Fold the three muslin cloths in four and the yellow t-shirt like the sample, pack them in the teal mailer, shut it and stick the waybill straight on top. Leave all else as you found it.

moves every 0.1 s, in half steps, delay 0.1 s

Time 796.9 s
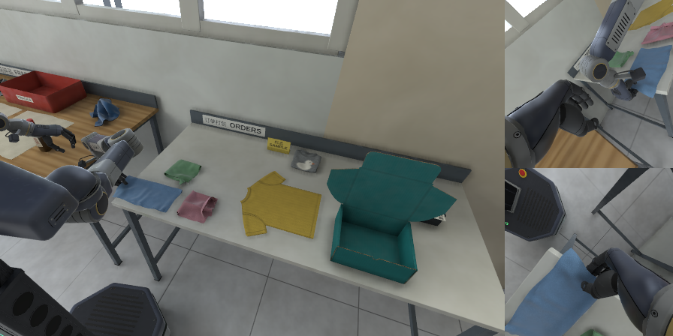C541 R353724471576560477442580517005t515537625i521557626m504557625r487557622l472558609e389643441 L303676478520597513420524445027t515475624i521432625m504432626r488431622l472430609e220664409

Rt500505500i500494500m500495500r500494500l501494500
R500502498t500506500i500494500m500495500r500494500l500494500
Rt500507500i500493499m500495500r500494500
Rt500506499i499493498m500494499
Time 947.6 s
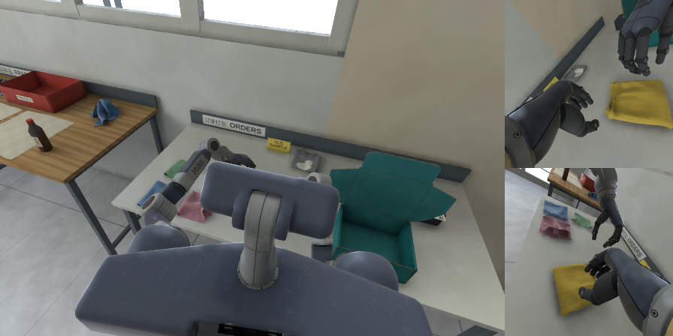C541 R528696424479598502430484570034t515523624i521571625m504571625r487572622l472574610e564701350 L500694458520598495413515454033t515478625i521429626m504429625r488428621l473426609e429668386

R475498462503480493500 L479496480504520507500
R475498462503480493500 L479496480504520507500e490486500
R473498461500478492500 L479496480504520507500
R471498461500478492500 L479496478504520507500
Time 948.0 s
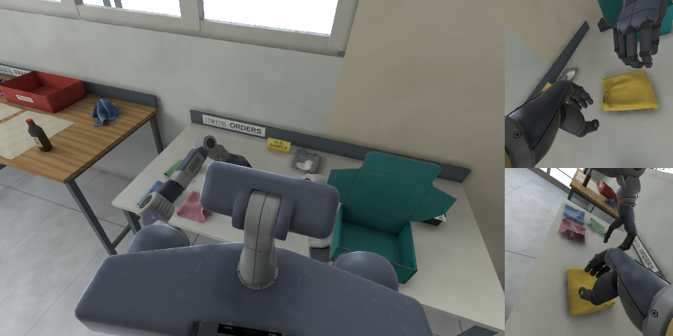C541 R523696416485599500419488558034t515523624i521571625m504572625r487572622l472574610e564701349 L495694454514599495406511468033t515478625i521429626m504429625r488428621l473426609e427666386

R471498461502478491500 L478498476503520505500
R471498461503478493500 L476498476503520505500
R467500460501478494500 L476498475504520507500
R465500461500480492500 L476498475504520507500
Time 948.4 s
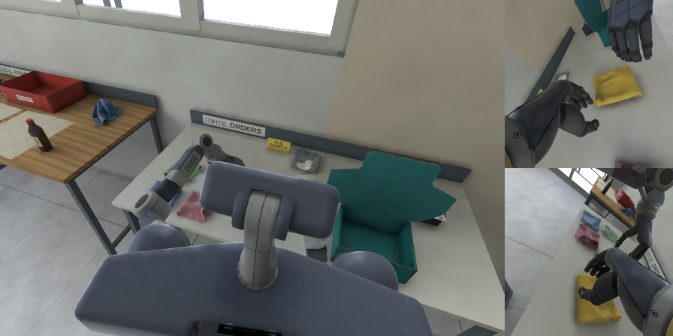C541 R516696407492600499409493541034t515523624i521571625m504572625r487572622l472574610e562701349 L489694449508600497401507485033t515478625i521429626m504429625r488428621l473426609e424665385

R465498461502480491500 L476498475504520507500
R468498464503480493500 L478498476504518507500
R471498470501484496500 L481498480503514505500
R478498476501488496500 L486498483503510503500
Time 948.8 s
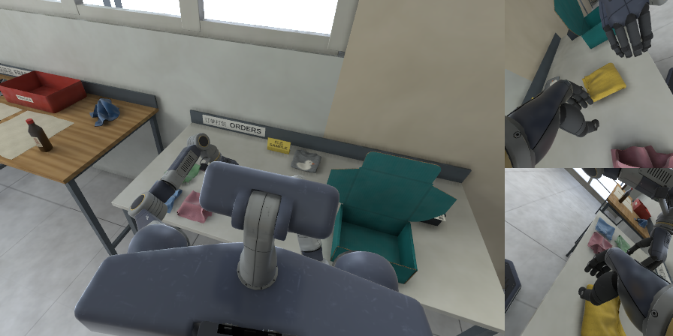C541 R508696400498600500404498527034t515523624i521571625m504571625r487572622l472574610e559701350 L483694445502600499400502499033t515478625i521429626m504429625r488428621l473426609e421664383

R486500483502492498500 L491498488501508504500
R494500491500496498500 L496498493
R499498496500498500500
hold
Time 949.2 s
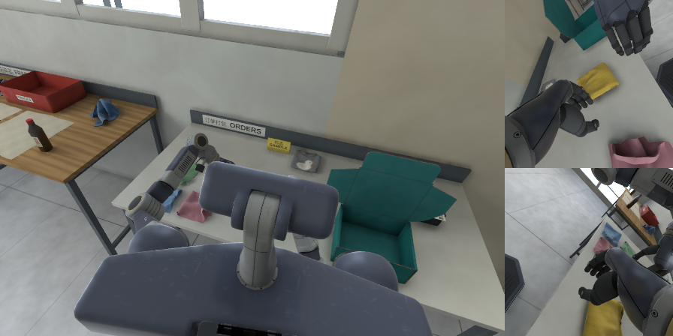C541 R505696397500600500402500522034t515523624i521571625m504571625r487572622l472574610e559700350 L481694443500600500400500504033t515478625i521429626m504429625r488428621l473426609e420664383

hold
hold
B501504499
B502510498
